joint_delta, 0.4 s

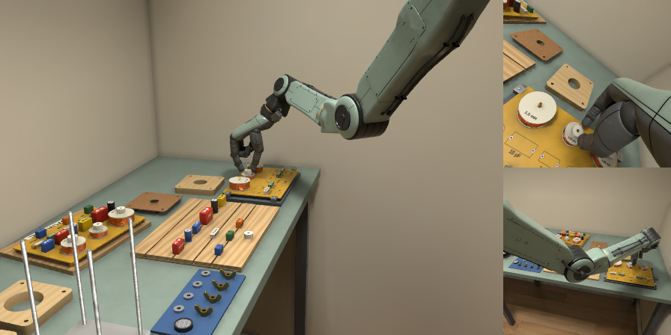R joints 42 36 63 28 -74 -51, 654 -373 58, 0 0 -100, 99 13 0, 5, tips 16 39 149, 21 72 150, 8 53 89, -13 48 80. Torso joints 669. Camera 56 906 503, 39 -87 -30, -91 -41 -1

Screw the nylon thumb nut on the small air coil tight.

R490449587493473526499t505502500i500500500m500500500r500500500
